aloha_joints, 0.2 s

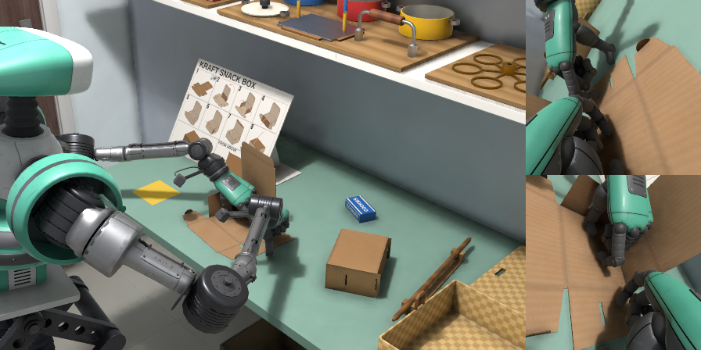R joints 55 46 -59 98 64 -49 -14, 556 -108 4, 15 1 -99, 58 81 10, 35, tips 15 12 111, 15 81 112, 6 44 75, -10 40 67, -22 39 60. L joints 53 27 -52 87 67 -58 -44, 560 17 -2, 23 -4 -97, -19 98 -8, 19, tips 16 -23 104, 17 -71 108, 6 -43 74, -10 -40 66, -22 -39 59. Torso joints 220. Base. Camera -254 -1245 984, 50 72 -49, 82 -57 0
[0.930, 0.478, -0.908, 1.510, 1.171, -1.008, -0.771, 0.20, 0.016, -0.023, 0.104, 0.017, -0.071, 0.108, 0.006, -0.043, 0.074, -0.010, -0.040, 0.066, -0.022, -0.039, 0.059, 0.966, 0.794, -1.023, 1.708, 1.116, -0.849, -0.240, 0.37, 0.015, 0.012, 0.111, 0.015, 0.081, 0.112, 0.006, 0.044, 0.075, -0.010, 0.040, 0.067, -0.022, 0.039, 0.060, 0.220, 0.000, 0.000, 0.000]

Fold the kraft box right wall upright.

[0.911, 0.469, -0.911, 1.475, 1.184, -0.979, -0.808, 0.26, 0.019, -0.018, 0.111, 0.017, -0.072, 0.108, 0.006, -0.044, 0.074, -0.010, -0.040, 0.066, -0.022, -0.039, 0.059, 0.967, 0.784, -1.025, 1.689, 1.120, -0.844, -0.251, 0.37, 0.015, 0.012, 0.112, 0.015, 0.081, 0.112, 0.006, 0.044, 0.075, -0.010, 0.040, 0.067, -0.021, 0.039, 0.060, 0.219, 0.000, 0.000, 0.000]
